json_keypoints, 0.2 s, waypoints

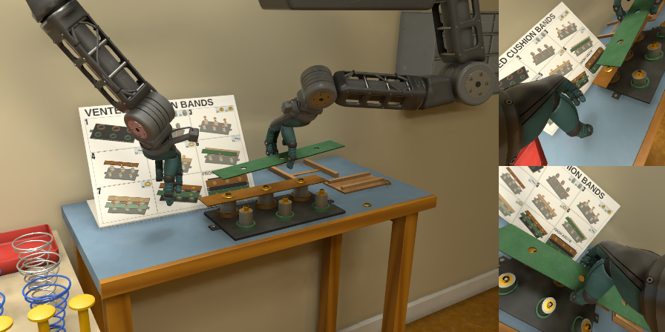R 164 49 144, 3 0 -100, 98 21 3, 50, tips 15 12 124, 24 78 125, 6 76 125, -10 40 65. L 111 332 110, -1 -1 -100, -94 34 0, 51, tips 15 -14 125, 24 -80 125, 7 -80 125, -10 -40 66. Base. Camera -888 511 500, 89 -32 -31, -34 -94 0
{"right": {"points": [160.3, 48.3, 264.2, 130.0, 41.5, 143.1, 198.6, 56.0, 145.4], "thumb": [15.2, 11.7, 124.1], "index": [23.7, 77.8, 125.4], "middle": [6.4, 76.1, 125.0], "ring": [-10.1, 40.5, 65.2]}, "left": {"points": [112.1, 333.5, 229.9, 77.8, 344.5, 110.0, 144.8, 320.4, 109.8], "thumb": [14.7, -13.7, 124.5], "index": [23.6, -79.9, 125.5], "middle": [6.6, -79.9, 125.2], "ring": [-9.9, -40.1, 66.0]}, "base": [0.0, 0.0, 0.000]}

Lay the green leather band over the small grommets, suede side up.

{"right": {"points": [146.2, 62.5, 227.9, 116.6, 56.2, 106.9, 183.5, 68.8, 109.0], "thumb": [15.3, 13.2, 124.1], "index": [23.5, 75.9, 125.2], "middle": [6.4, 75.4, 124.9], "ring": [-10.1, 40.5, 65.3]}, "left": {"points": [112.3, 333.2, 229.9, 78.2, 344.0, 109.9, 145.0, 319.9, 109.8], "thumb": [14.8, -13.2, 124.5], "index": [23.6, -79.7, 125.5], "middle": [6.6, -80.1, 125.2], "ring": [-9.9, -40.1, 65.4]}}
